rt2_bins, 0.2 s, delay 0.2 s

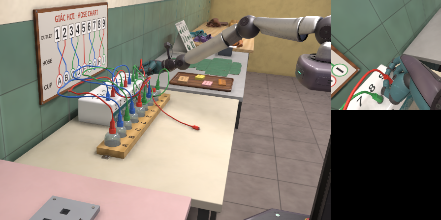R 867 -243 129, 80 44 -40, 47 -88 -2, 1, tips 15 35 106, 19 58 107, 6 46 63, -10 44 56, -22 42 50. Base. Camera 368 1385 566, 19 -92 -35, -97 -23 6

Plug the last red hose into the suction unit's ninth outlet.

0 129 127 126 122 140 112 255 128 128 128 128 128 128 128 128 128 128 128 128 128 128 128 128 128 128
